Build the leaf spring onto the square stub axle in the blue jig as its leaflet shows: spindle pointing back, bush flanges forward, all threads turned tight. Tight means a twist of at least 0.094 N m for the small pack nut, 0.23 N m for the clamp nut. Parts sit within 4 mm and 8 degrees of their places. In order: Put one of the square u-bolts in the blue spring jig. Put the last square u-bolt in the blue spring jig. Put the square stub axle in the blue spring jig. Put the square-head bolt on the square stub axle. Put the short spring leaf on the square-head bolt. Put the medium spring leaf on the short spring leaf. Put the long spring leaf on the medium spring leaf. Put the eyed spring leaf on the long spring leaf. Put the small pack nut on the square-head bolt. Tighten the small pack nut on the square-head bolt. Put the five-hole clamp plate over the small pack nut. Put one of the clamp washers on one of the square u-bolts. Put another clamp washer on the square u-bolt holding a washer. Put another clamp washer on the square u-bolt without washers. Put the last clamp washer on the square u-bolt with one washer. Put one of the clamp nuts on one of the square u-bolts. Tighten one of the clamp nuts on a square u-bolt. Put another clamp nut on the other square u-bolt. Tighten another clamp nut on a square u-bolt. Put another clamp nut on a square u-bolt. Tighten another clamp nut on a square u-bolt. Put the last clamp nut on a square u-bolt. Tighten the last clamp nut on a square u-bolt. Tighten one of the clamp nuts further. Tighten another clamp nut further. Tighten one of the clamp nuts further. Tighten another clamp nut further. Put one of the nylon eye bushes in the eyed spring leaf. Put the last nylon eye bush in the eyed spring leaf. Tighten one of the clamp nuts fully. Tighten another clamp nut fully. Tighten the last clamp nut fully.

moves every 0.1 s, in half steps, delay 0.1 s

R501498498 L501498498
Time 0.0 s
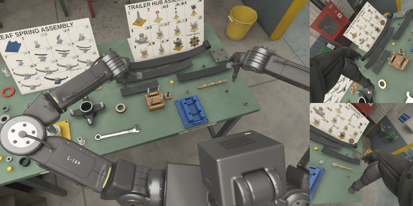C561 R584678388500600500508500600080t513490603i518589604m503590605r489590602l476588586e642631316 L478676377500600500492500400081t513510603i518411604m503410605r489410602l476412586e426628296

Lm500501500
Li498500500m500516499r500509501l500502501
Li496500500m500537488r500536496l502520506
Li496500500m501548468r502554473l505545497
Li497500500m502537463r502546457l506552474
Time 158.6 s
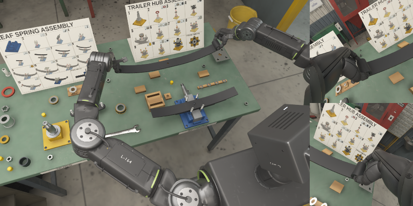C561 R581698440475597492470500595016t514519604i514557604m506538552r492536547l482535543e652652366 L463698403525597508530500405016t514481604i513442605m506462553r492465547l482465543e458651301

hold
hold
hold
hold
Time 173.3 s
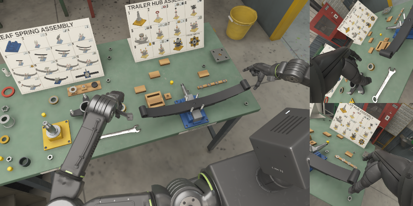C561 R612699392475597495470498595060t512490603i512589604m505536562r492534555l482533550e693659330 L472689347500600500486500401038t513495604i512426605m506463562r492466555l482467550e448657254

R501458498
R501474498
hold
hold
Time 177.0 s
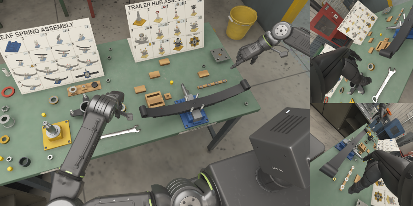C561 R602692405498600507404500472060t512490603i512589604m505536562r492534555l482533550e672646354 L472689347500600500486500401038t513495604i512426605m506463562r492466555l482467550e448657254

R503572499500498500500t500516491i500489497
R501592498t500514487i500487489
R501608496t500510489i500489487e495532509
R501616496t502511494i501490490
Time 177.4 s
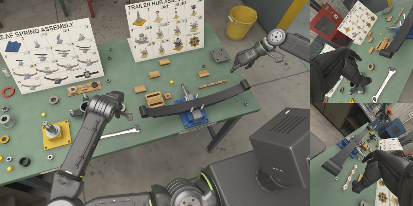C561 R602703405498600507404500471037t512506596i512576601m505536562r492534555l482533550e672650355 L472689347500600500486500401038t513495604i512426605m506463562r492466555l482467550e448657254

R501620496t501510498i501490496
R501620496t501508499i501490499
R503610497i501495500
R503598497i501495500e481538515
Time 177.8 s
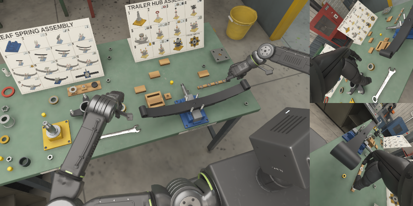C561 R602724405498600507404500471019t513517591i513563592m505536562r492534555l482533550e670658357 L472689347500600500486500401038t513495604i512426605m506463562r492466555l482467550e448657253

R501574498t500499500
R501552498t500500501
R501530498t500499500
R501516498t500503499i500496498m500500499l500500499
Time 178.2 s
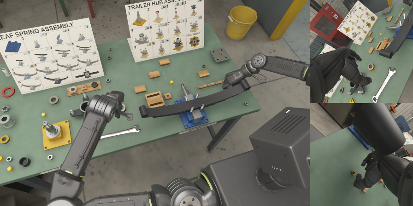C561 R603739404498600507404500471016t514519590i514558592m505536562r492534555l482533550e667663359 L472689347500600500486500401038t513495604i512426605m506463562r492466555l482467550e448657253

Rt501502500i499500500m500501500l500499500
R501502498t500502499i500498499m500500499l500500499
Rt501501501i500502501m500500501l500500501
hold
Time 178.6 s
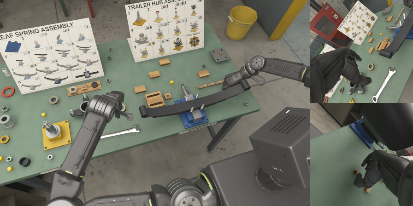C561 R602741404498600507404500471013t514521590i514556591m505537562r492534555l482533550e667665359 L472689347500600500486500401038t513495604i512426605m506463562r492466555l482467550e448657253

hold
R503512499
R502526501
R502534501
R501530498
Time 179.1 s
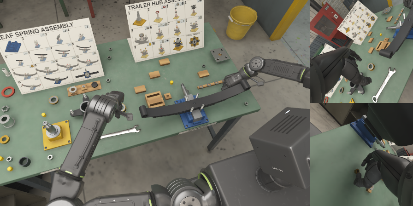C561 R603744405498600507404500471013t515521591i514558592m505536563r492534555l482533551e667666359 L472689347500600500486500401038t513495604i512426605m506463562r492466555l482467550e448657253

R503518499503500499500
R501508496
hold
R501500498500500500500
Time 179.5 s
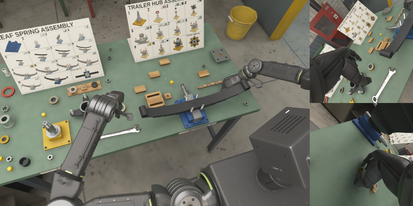C561 R603747405498600508404501471013t515521591i514558592m505536563r492534555l482533551e666668360 L472689347500600500486500401038t513495604i512426605m506463562r492466555l482467550e448657253

hold
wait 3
R501500498
hold
R501502498t500503500i500497500
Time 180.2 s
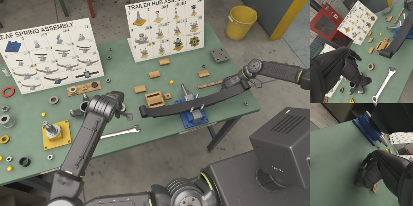C561 R603748405498600508404501471013t515521591i514558592m505536563r492534555l482533551e666668360 L472689347500600500486500401038t513495604i512426605m506463562r492466555l482467550e448657253

Rt500505500i500495500
Ri500495500
Ri501495500
Ri501495500
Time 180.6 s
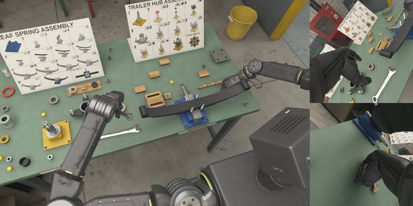C561 R603748405498600508404501471007t515526591i515553592m505536563r492534555l482533551e665668360 L472689347500600500486500401038t513495604i512426605m506463562r492466555l482467550e448657253

Rt500501499i501495500
Rt500502499i500495500
Rt500499499i500499499l500500499
Rt500502498i500498498m500500498r500500499l500500498
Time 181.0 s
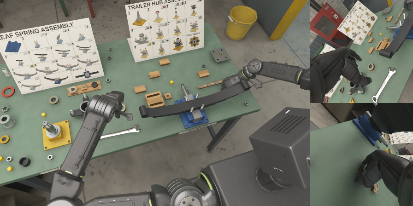C561 R603748405498600508404501471004t515526591i515549592m505536563r492534555l482533551e665668360 L472689347500600500486500401038t513495604i512426605m506463562r492466555l482467550e448657253

R503502499t500503498i500497498m500500497r500500497
Rt501504498i501496498l501500498
R501500498m500500497l501500498
R501502498m500500497r500500498
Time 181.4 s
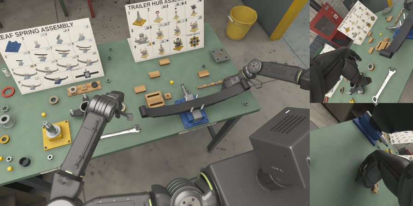C561 R603748405498600508404500471003t515527590i515549591m505536560r492534553l482533548e665668360 L472689347500600500486500401038t513495604i512426605m506463562r492466555l482467550e448657254

Rt500504499r500500498l500500498
Rm500500497r500500498l500500498
hold
Rm500500498r500501498l500501498
hold
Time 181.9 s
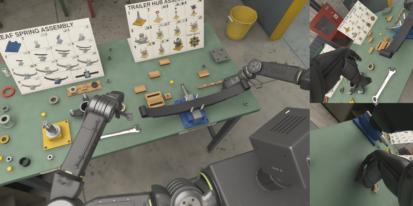C561 R603748405498600508404500471003t515527590i516548591m505537556r492534550l482533546e665669360 L472689347500600500486500401038t513495604i512426605m506463562r492466555l482467550e448657253

Rm500501498
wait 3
R501498498
R501492498
R501484498
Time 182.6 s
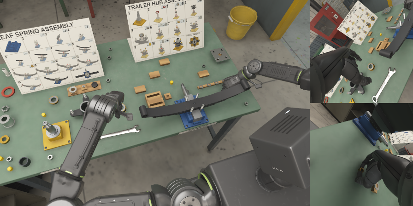C561 R603748405498600508404500471004t515527590i516549591m505538554r492535549l482534544e665669360 L472689347500600500486500401038t513495604i512426605m506463562r492466555l482467550e448657254

R501478498
R501478498
R503482499
R503488499
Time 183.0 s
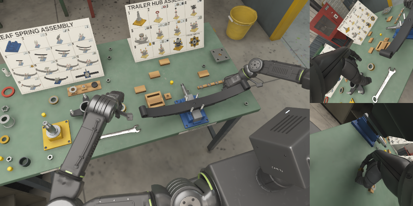C561 R603745405498600508404501471003t515527590i516549591m505538554r492535549l482534544e666667360 L472689347500600500486500401038t513495604i512426605m506463562r492466555l482467550e448657253

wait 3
R501498498
hold
hold
R501474498500502500500
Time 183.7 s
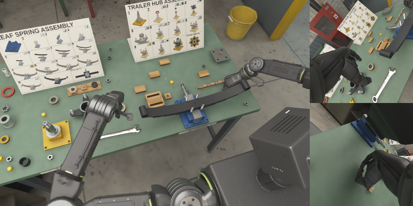C561 R603744405498600508404501471003t515527590i516549591m505538554r492535549l482534544e667667359 L472689347500600500486500401038t513495604i512426605m506463562r492466555l482467550e448657253

R501446498499504502500
R501410498499508502500e523460488
R501388498499510502500e524450483
R494374494499512502500e522442482
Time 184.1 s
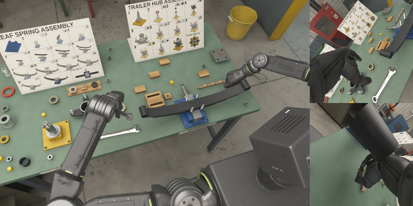C561 R603736405498600508404500473003t515527590i516549591m505538554r492535549l482534544e669663358 L472689347500600500486500401038t513495604i512426605m506463562r492466555l482467550e448657253

R481376486499512502500
R450408465499512502500
R418446447499514502500
R393476433499514502500
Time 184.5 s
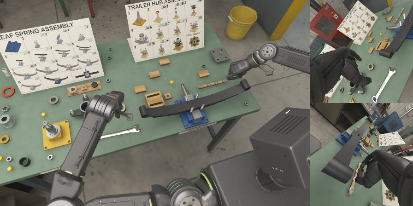C561 R597714401497600508402499481003t515527590i516549591m505538554r492535549l482534544e673654355 L473689347500600500486500401038t513495604i512426605m506463562r492466555l482467550e448657254

R385490426499514502500e456468526
R384496423499512504500e442462532
R384500423499512504500e428454534
R384500423499512504500
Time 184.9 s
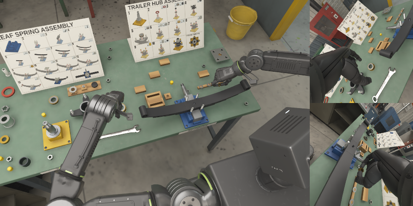C561 R577712389498600508401498490003t515527590i516549591m505538554r492535549l482534544e666648359 L472689347500600500486500401038t513495604i512426605m506463562r492466555l482467550e448657254

R387504425499512504500e408460534
R400518433499512504500e410486532
R417536444501512504500e420506529
R446546464
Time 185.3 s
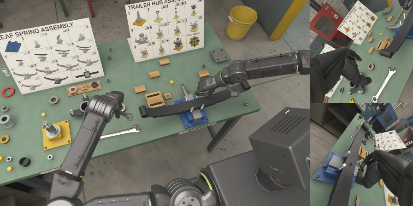C561 R558714377497600508400497498003t515527590i516549591m505538554r492535549l482534544e651641364 L472689347500600500486500401038t513495604i512426605m506463562r492466555l482467550e448656254

R475546480499506502500t501503499i500496498r499501499l500501499 L503498499
R494534492499502502500
R501522496
hold
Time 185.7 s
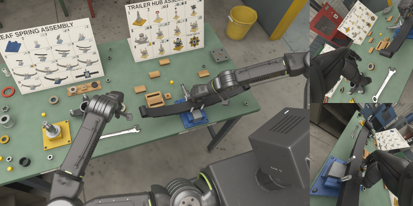C561 R552721374497600508400496501004t515527590i515549591m505538554r491536548l482535544e644644368 L472689347500600500486500401038t513495604i512426605m506463562r492466555l482467550e448657254

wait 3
R503500499
hold
hold
R502502501500502500500
R502504501
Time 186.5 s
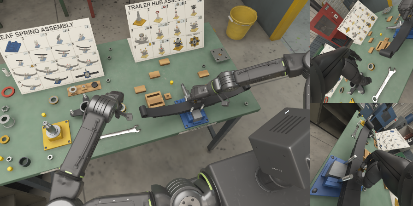C561 R552722374496600508400496501004t515527590i515549591m505538554r491536548l482535544e643645368 L472689347500600500486500401038t513495604i512426605m506463562r492466555l482467550e448657253

R502506501
R503506499
R503508499
R503508499
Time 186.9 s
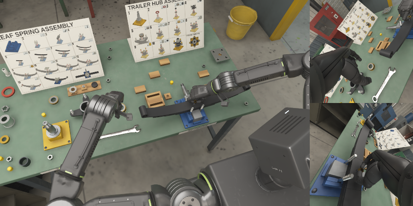C561 R552723374496600508400496502004t515527590i515549591m505538554r491536548l482535544e643646368 L472689347500600500486500401038t513495604i512426605m506463562r492466555l482467550e448657253

R503508499
R503506499
hold
hold
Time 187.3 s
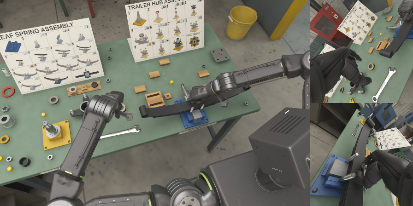C561 R552725374496600508400496501004t515527590i515549591m505538554r491536548l482535544e643647368 L472689347500600500486500401038t513495604i512426605m506463562r492466555l482467550e448657253

hold
R503500497499500502500
R503502497499500504500t499503500
hold
R503502499
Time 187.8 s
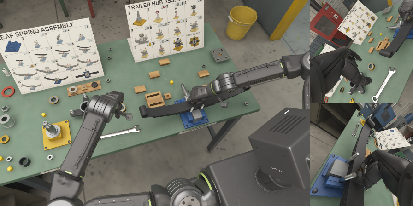C561 R552725374495600507400495502004t515527590i515549591m505538554r491536548l482535544e643647368 L472689347500600500486500401038t513495604i512426605m506463562r492466555l482467550e448657253

hold
R503500499
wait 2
Rt500502499i500499499m500500501r500500501l500500501
Rt500498500i500504500m500500502r500500502
Rt499497500i501505500m500500503l500499502
Rt496497500i504503500r500499502
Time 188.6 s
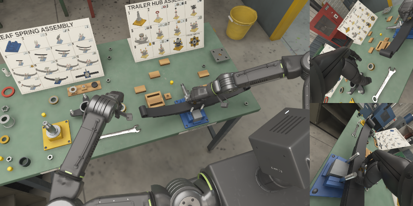C561 R552726374495600507400495502005t515526590i515551591m505537555r491536549l482535544e644648368 L472689347500600500486500401038t513495604i512426605m506463562r492466555l482467550e448657253

Rt492499500i507500500m500500502l501499502
Rt491501500i508497500r500500502
Rt493503500i505496500m500500501
Rt498505500i501495500m500500501r500500501
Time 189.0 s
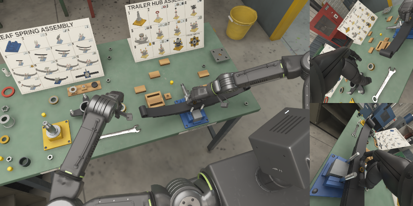C561 R552726374495600507400495502007t506525591i523551591m505537557r491535551l482534546e644648368 L472689347500600500486500401038t513495604i512426605m506463562r492466555l482467550e448657253

Rt503507499i497493498r500500501l500500501
Rt506508499i496492498m500500501
Rt506505499i497495498m500500501
Ri497496498
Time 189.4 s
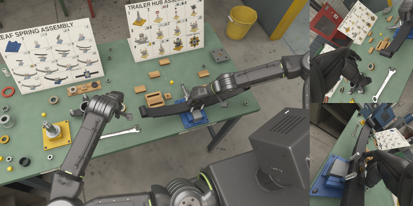C561 R552726374495600507400495502000t507529591i522546591m505537558r491535552l482534547e644648368 L472689347500600500486500401038t513495604i512426605m506463562r492466555l482467550e448657253

Rt505504498
Rt505504498i496496497
Rt506504497i496496497r500500501
Rt506504497i496496497m500500501
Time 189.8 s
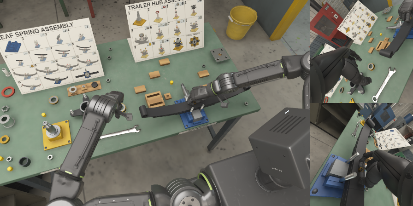C561 R552725374495600507400495502001t509528591i520548592m505537559r491535552l482534547e644648368 L472689347500600500486500401038t513495604i512426605m506463562r492466555l482467550e448657253

Rt506505497i497495497
Rt505505498
hold
Rt501499500i499501499
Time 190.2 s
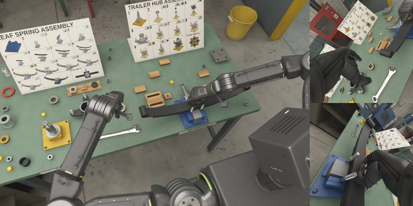C561 R552726374495600507400495502003t515527591i516549592m505537560r492535553l482534548e644648368 L472689347500600500486500401038t513495604i512426605m506463562r492466555l482467550e448657253

Rt501497500i499504500
Ri499505500
Rt498498500i502503500
Rt493499500i506501500
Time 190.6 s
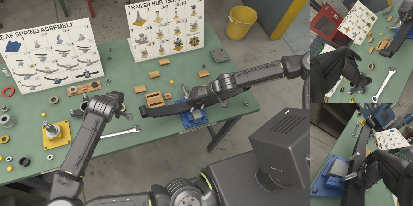C561 R552726374495600507400495502007t516525591i515553592m505537560r492535553l482534548e644648368 L472689347500600500486500401038t513495604i512426605m506463562r492466555l482467550e448657253

Rt490501500i509498499
Rt491502500i508497500
Rt495504499i503495499
Rt501506499i499493499
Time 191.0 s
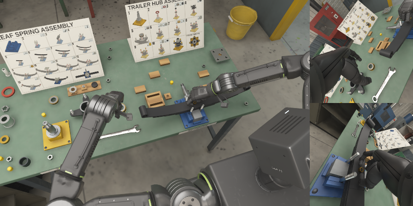C561 R552726374495600507400495502006t506526591i524551591m505537560r492535553l482534548e644648368 L472689347500600500486500401038t513495604i512426605m506463562r492466555l482467550e448657253

Rt505508499i496492498
Rt506506499i496494498
Rt505504499
Rt505504498
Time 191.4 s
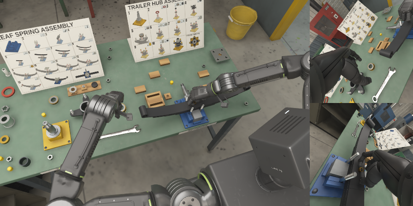C561 R552725374495600507400495502000t507529591i523546591m505537560r492535553l482534548e644648368 L472689347500600500486500401038t513495604i512426605m506463562r492466555l482467550e448657253

Rt505504498i496496497
Rt506504498
Rt506504498i496496497
Rt506504497i497495497
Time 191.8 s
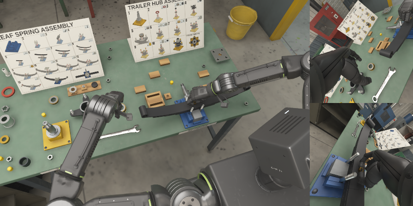C561 R552726374495600507400495501002t510528591i520548592m505537560r492535553l482534548e644648368 L472689347500600500486500401038t513495604i512426605m506463562r492466555l482467550e448657253

hold
Rt504505497
Rt502499500i499500499
Rt502498500i499503499
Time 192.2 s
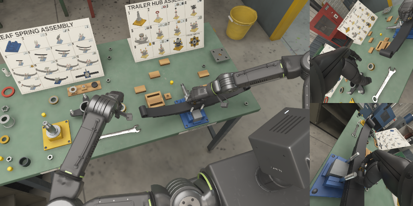C561 R552726374495600507400495502003t515527590i516549592m505537560r492535553l482534548e644648368 L472689347500600500486500401038t513495604i512426605m506463562r492466555l482467550e448657253

Rt501497500i498505499
Rt499497500i500504500
Rt495499500i504502500
Rt491500500i508498500
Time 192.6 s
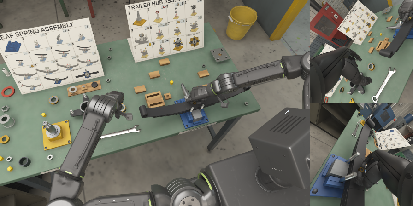C561 R552726374495600507400495502008t516525590i515553591m505537560r492535553l482534548e644648368 L472689347500600500486500401038t513495604i512426605m506463562r492466555l482467550e448657253

Rt490502500i509496500
Rt493503500i505496500
Rt499505500i501495499
Rt504507499i497493498
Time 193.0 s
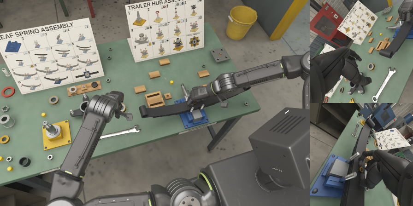C561 R552726374495600507400495502005t505526590i524550591m505537560r492535553l482534548e644648368 L472689347500600500486500401038t513495604i512426605m506463562r492466555l482467550e448657253

Rt505508499i495492498
Rt505505499i496495499
hold
Rt506504498i497496497
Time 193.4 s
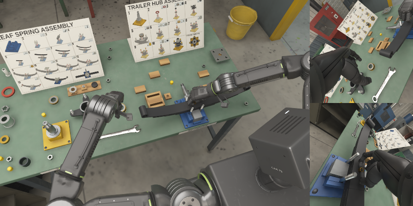C561 R552725374495600507400495502000t507529591i522547592m505537560r492535553l482534548e644648368 L472689347500600500486500401038t513495604i512426605m506463562r492466555l482467550e448657253

Ri497496497
Rt506504497i496496497
Rt506505497
Rt506505497i497495497
